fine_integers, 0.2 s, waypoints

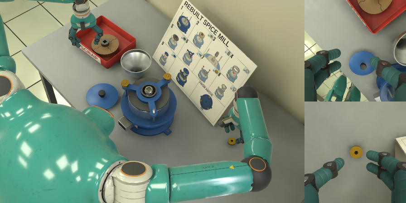R 511 -313 67, 0 0 -100, 47 88 0, 37, tips 0 -27 145, 12 26 146, -12 26 146. L 441 318 203, 0 1 -100, 66 -76 0, 49, tips 0 34 145, 12 -32 147, -12 -32 146. Base. Camera -293 -529 1382, 46 34 -82, 60 -80 1
51053,-31322,6710,7631,30463,-35,3663,0,-2739,14544,1151,2622,14615,-1152,2647,14612,44051,31810,20271,-29400,-10977,-98,4856,0,3366,14549,1151,-3209,14672,-1151,-3192,14627,0,0,0

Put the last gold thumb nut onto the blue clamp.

51194,-31313,5110,7629,30460,-30,3629,0,-2747,14540,1151,2569,14607,-1152,2598,14605,44048,31811,20267,-29399,-10975,-97,4915,0,3382,14543,1152,-3211,14617,-1151,-3227,14632,-7,8,0
